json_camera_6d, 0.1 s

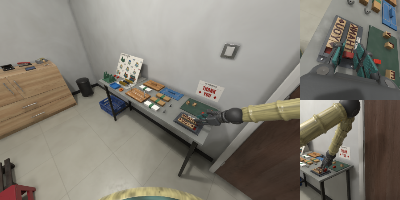R 350 143 769, -46 25 85, 65 -56 52, 32. Base. Camera 640, 0 -79 -61
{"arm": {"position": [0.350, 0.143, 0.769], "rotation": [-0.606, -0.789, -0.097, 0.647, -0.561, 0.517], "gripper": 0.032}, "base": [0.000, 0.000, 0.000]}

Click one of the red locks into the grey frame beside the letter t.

{"arm": {"position": [0.350, 0.146, 0.770], "rotation": [-0.605, -0.790, -0.099, 0.647, -0.561, 0.517], "gripper": 0.023}, "base": [0.000, 0.000, 0.000]}
